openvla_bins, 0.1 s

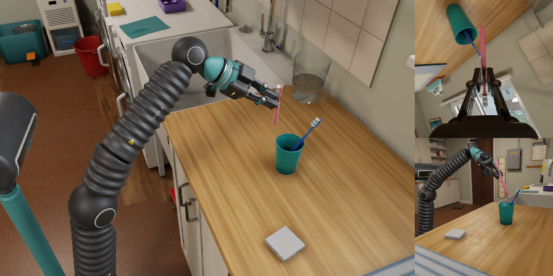R 155 -93 871, 83 36 43, 19 -90 39, 11. Camera 1618, -2 -75 -66

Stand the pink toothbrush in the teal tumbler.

135 128 127 105 121 116 0
